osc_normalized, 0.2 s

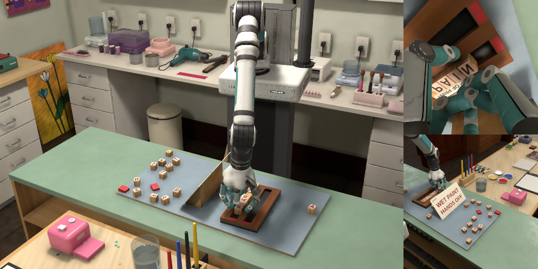R 651 126 49, 0 -8 -100, -12 -99 8, 29, tips 0 -37 147, -14 4 119, 9 13 146, -9 13 147, 20 7 92. Base. Camera 1795 496 927, -82 -34 -46, -37 93 -4

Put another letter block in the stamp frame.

[-0.001, -0.003, 0.043, -0.001, 0.001, 0.007, 0.63, 0.000, 0.000, 0.000, 0.000, 0.000, 0.000, 0.000, 0.000, 0.000, 0.000, 0.000, 0.000, 0.000, 0.000, 0.000, 0.000, 0.000, 0.000]
